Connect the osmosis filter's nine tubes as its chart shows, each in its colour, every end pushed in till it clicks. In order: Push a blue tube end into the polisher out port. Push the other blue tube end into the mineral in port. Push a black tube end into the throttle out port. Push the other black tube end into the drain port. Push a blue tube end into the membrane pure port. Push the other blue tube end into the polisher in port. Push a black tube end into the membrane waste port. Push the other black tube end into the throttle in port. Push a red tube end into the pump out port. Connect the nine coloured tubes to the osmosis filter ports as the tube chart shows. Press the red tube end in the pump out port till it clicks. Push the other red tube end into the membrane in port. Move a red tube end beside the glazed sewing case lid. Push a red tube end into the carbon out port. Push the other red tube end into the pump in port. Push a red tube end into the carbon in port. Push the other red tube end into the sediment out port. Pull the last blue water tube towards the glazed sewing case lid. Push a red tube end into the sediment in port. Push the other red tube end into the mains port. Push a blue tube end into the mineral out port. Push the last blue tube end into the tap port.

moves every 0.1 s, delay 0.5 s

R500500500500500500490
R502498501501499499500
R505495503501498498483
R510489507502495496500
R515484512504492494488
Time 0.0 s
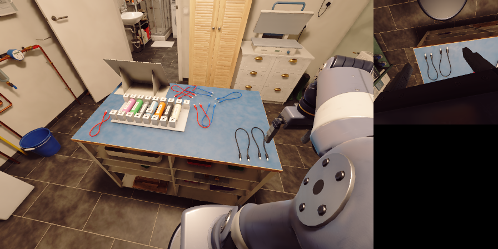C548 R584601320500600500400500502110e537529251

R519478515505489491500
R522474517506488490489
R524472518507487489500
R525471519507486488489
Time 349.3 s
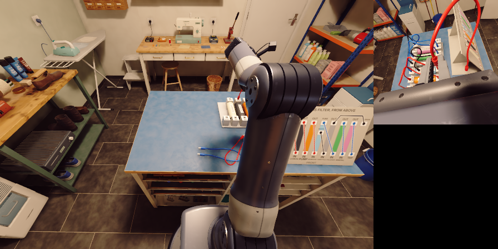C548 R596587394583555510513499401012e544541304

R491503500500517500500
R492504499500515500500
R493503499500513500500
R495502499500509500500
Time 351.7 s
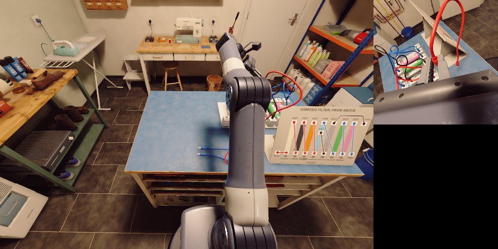C548 R589591394577556470464499407012e543560327

hold
hold
hold
hold
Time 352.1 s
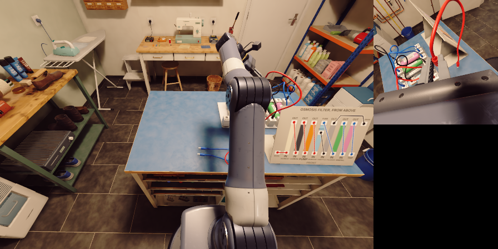C548 R589591394577556470464499407012e543560327

hold
hold
hold
R497503501
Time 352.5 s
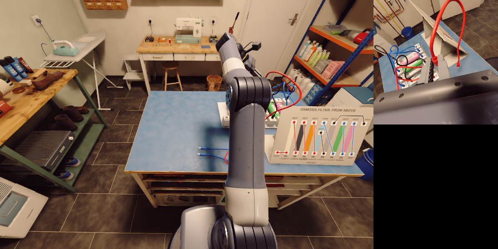C548 R589591394577556470464499407012e543560327

R493507503
R487515508
R482522512
R479531516
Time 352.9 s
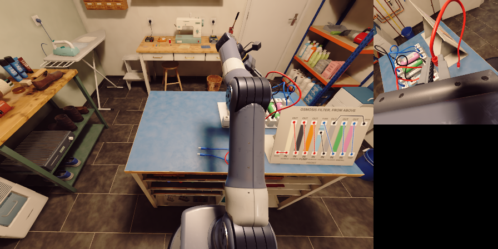C548 R589591394577556470464499407012e543560327

R479538518
R483543516
R488546514
R494549512500500500500
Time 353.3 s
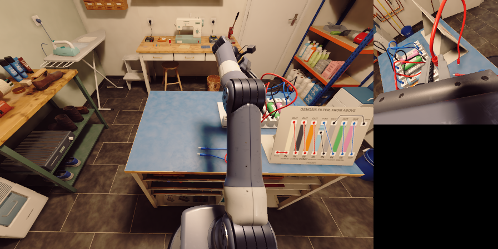C548 R584596397577556470464499407012e542563329

R499551510
R505549510
R510546511
R513538511
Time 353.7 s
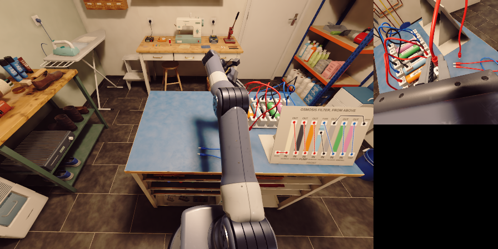C548 R576613404578555469464499407012e538574337

R514530509
R510519506
R506510503
R503504501
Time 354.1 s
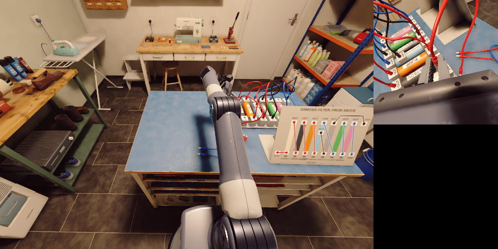C548 R576635410577555469464499407012e537587343

R501501499
hold
hold
hold
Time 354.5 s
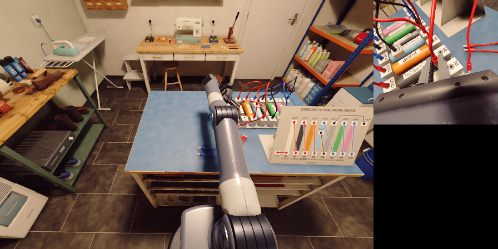C548 R581647413577555469464499407012e539601347

hold
hold
hold
R505500496500500499500
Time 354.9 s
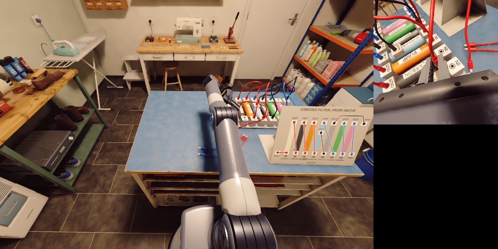C548 R581648414577555469464499407012e540603348

R510500492
R516501488
R519502486499500499500
R519503486
R516504488
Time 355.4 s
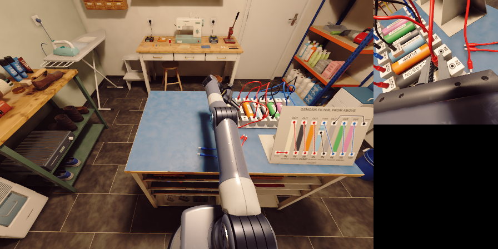C548 R581648414577555469464499407012e540603348

R510505492
R504505496
hold
hold
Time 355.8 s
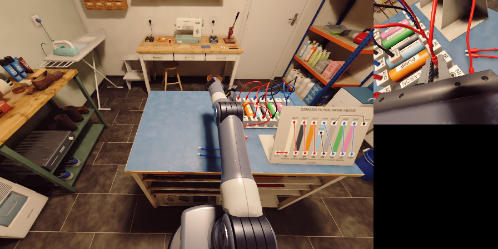C548 R587649410578554469464499407012e542594346

hold
R500500499
R500503499
R501505499500499500500
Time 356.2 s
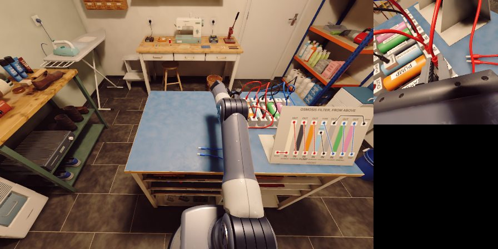C548 R592651406578554469464499407012e545591345

R501505499
R500504499
R500507499500500500500
R501509499
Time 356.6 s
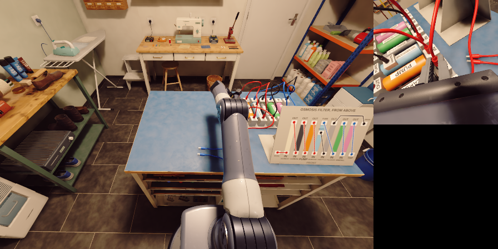C548 R592651406578554469464499407012e545591345

R501508500
R501507500
R501509500
R501511500
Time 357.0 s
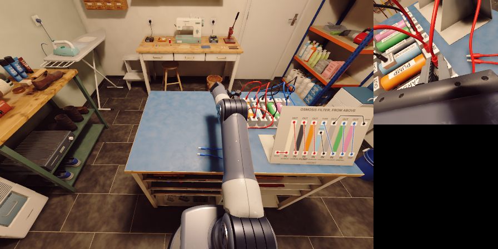C548 R592653406579553469464499407012e545591345

R501512500
R501511500
R501514500
R501500500500500500500
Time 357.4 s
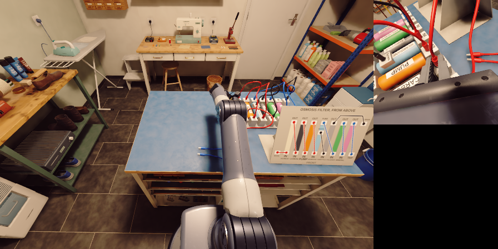C548 R592655406579552469464499407012e545593346

R501500500500500502500
hold
hold
hold
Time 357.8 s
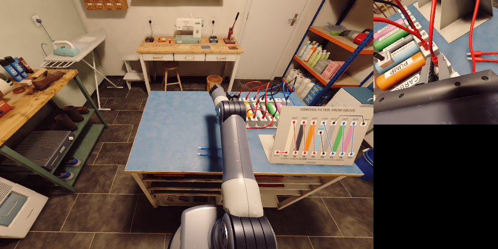C548 R592656407580552469464499407012e545594346

hold
R500499499500500500500
hold
hold
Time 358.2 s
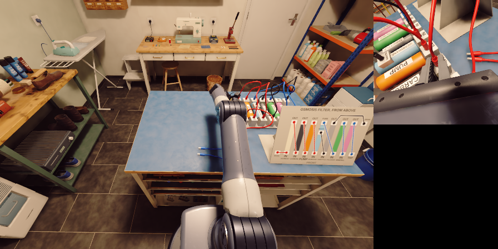C548 R592656406579553468464499407012e545594346

hold
hold
R500499499500500500513
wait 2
R501500499
R499499500
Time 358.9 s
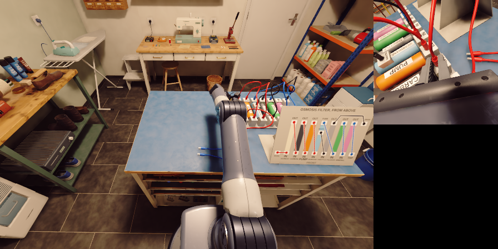C548 R592656406579553468464499407012e545594345

R495496502501499501500
R487492504
R479486507501498500500
R473484510500495500500
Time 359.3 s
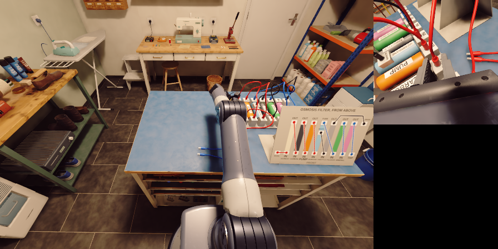C548 R592656406579552468464499407025e545594346

R470485510500491500500
R471489509500488500500
R475494507500485500500
R481498505500485500500
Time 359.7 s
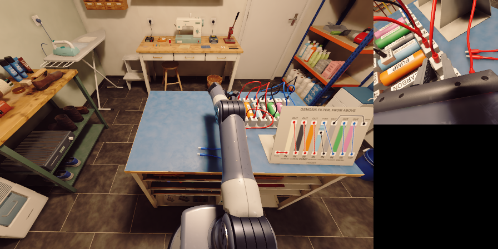C548 R587654408579553470465499406025e543593345

R488499503500489500500
R493499501500493500500
hold
hold
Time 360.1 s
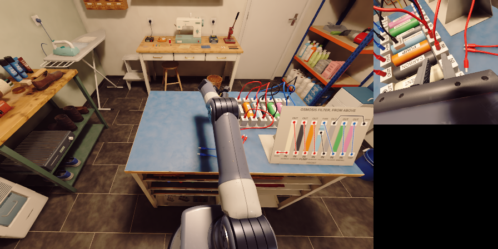C548 R575648412583553482479499402025e536589344

hold
hold
R497498499501500502500
R492496500502500505500
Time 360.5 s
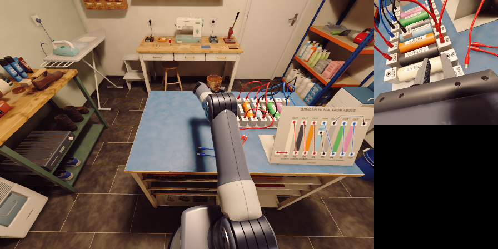C548 R570648414585553494494499400025e532582341

R485492500504500508500
R479490499506499511500
R475488497507499514500
R474488495508499516500
R478489490508499517500
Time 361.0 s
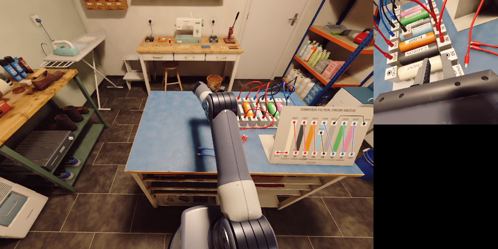C548 R569648414583555495494500400025e532581340

R484492484508499517500
R494498479508499518500
R503505476508499518500
R510510475508499517500
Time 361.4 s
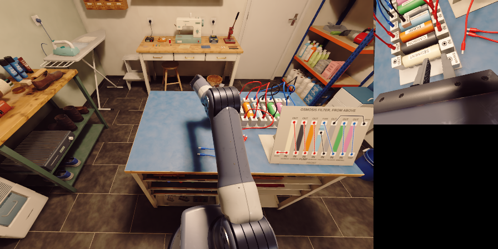C548 R559643413572569501494507400025e530573336

R515515475508499517500
R519519477507499518500
R521521479507499518500
R522525482507499516500
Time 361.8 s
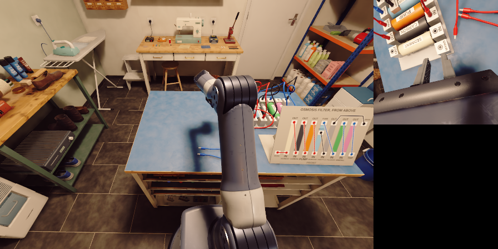C548 R554642406552585511492518402025e533558325

R522526485507500514500
R520526489506500511500
R518523492505500508500
R511517496503500504500
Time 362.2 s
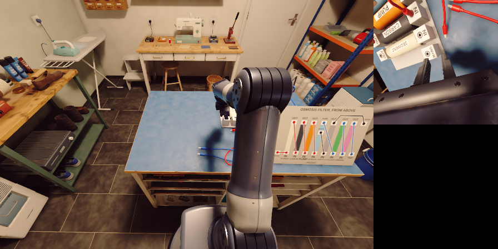C548 R560649396528593522488526404025e542547314

R506511498501500502500
R502505499
hold
hold
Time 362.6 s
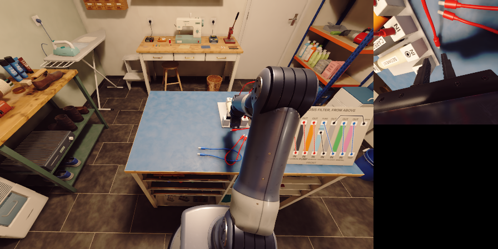C548 R569660391510594531482533407025e552546311

hold
hold
hold
R499499500
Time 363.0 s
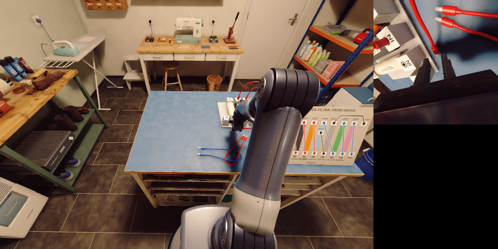C548 R572665390507594533481534408025e555548313

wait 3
R503505499500501498500
R506510500499501496500
R508513501499501496500
R509514502500501497500
R507512502
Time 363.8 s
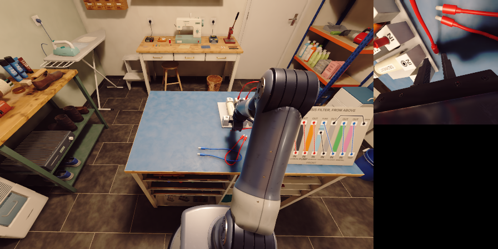C548 R571665390507594533481534408025e555548313

R505508501
R503503500
hold
hold
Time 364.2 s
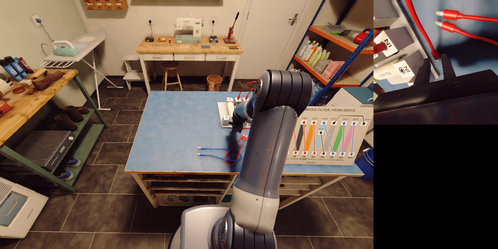C548 R574669391512594532481534408025e555550316

R500500499500500500475
hold
R500499499
hold
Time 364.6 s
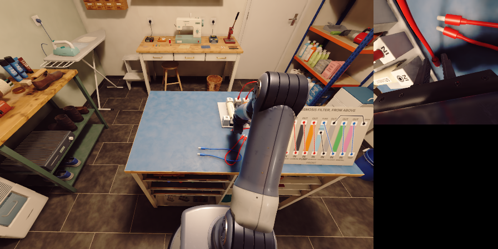C548 R576672391513594532481534408025e556553318

hold
hold
R500496499
R500491499
R500482498500499499500
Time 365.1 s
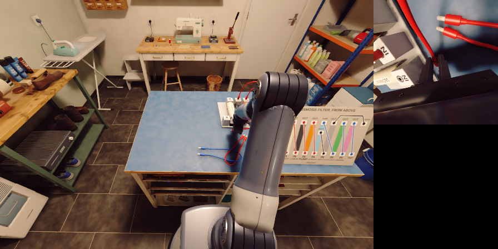C548 R576672391513594532481534408013e556553318

R501475499500498498500
R501468502499497496500
R501464506499496493500
R502465512499494490500
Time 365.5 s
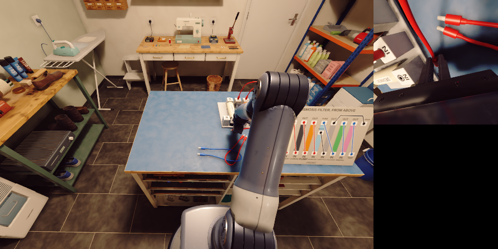C548 R576671391513594532481534408012e556553318

R503470517498492488500
R503477521498491486500
R503485524498490485500
R503490526498490484500
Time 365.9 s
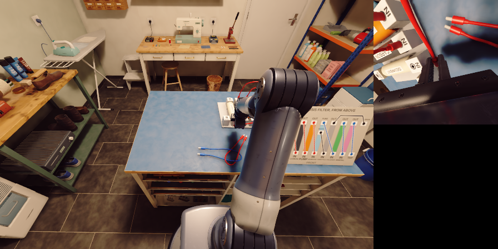C548 R576660392516593532486534407012e555548313

R502493526499490484500
R502494526499490484500
R502494526499490485500
R502495526499490485500
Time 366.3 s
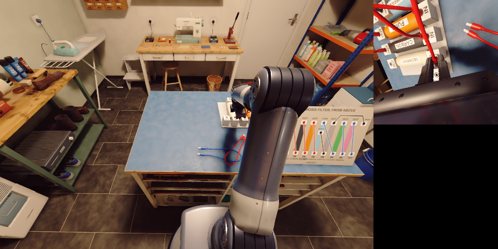C548 R577648400529590532504532405012e551546312

R502495526498490484500
R502495527498490484500
R501495527499490485500
R502497526499490485500
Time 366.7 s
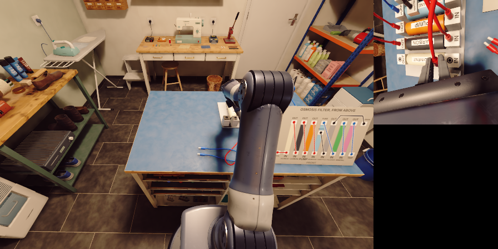C548 R578646412545582536526526407012e548551318

R501501525498490485500
R500505522499491487500
R500507517500493490500
R501507510500496494500
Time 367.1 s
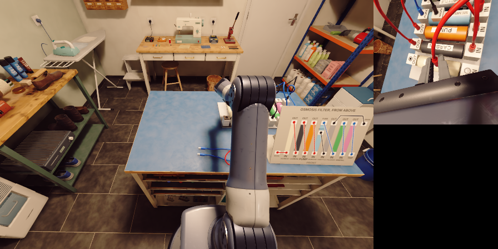C548 R579644424557571541545515412012e545558326

R501506505500498496500
R501503501500499498500
hold
hold
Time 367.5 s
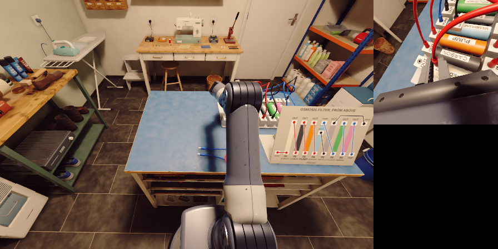C548 R579646435564560548559503419012e543567332

R500499499
hold
hold
hold
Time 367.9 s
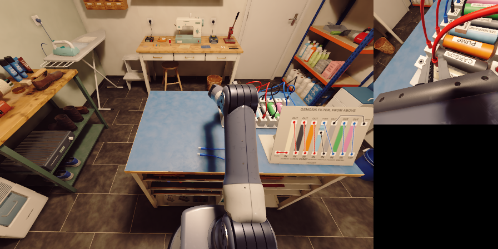C548 R579648437565557550561499421012e542570335

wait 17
R501500505
R500501512
R500502520
R499502525500499500500
R499504526
R500504523
R500505514
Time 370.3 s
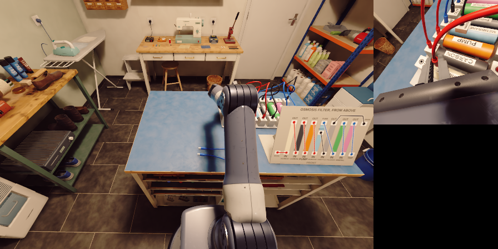C548 R579648438565557550561500421012e542571336

R500505506
hold
hold
hold
